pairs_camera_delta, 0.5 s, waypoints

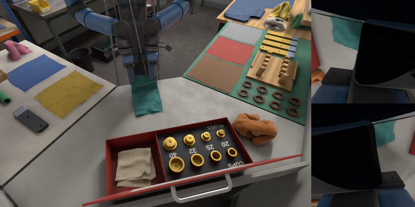R -117 -123 817, 12 84 53, 18 50 -84, 3. L -21 -136 828, -1 86 51, -18 -51 84, 4. Base. Camera 625, -2 -64 -77

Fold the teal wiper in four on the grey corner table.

R: position x=+9 y=+32 z=-42 rotation rx=+7.2 ry=-1.4 rz=+0.9 grip=+1 | L: position x=+9 y=+31 z=-38 rotation rx=+7.6 ry=-1.0 rz=+0.7 grip=+1 | base forward=+0 left=+0 turn_left=+0.0
